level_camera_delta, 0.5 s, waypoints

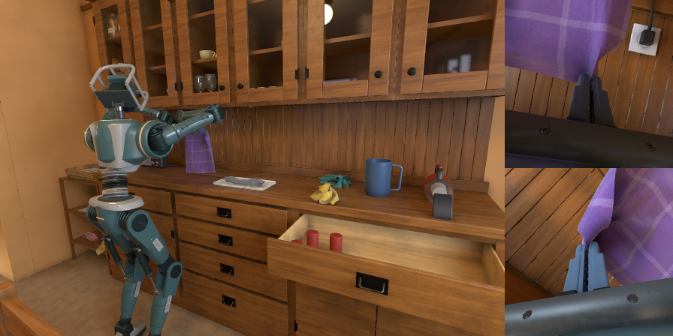R -313 110 1791, 50 47 73, -64 77 -6, 2. L -448 110 1897, 50 47 73, -82 0 57, 2. Base. Camera 599, -1 20 98, 100 3 0

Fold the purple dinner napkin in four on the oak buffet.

R532502547515499489501 L532503547516500489501 B500500500
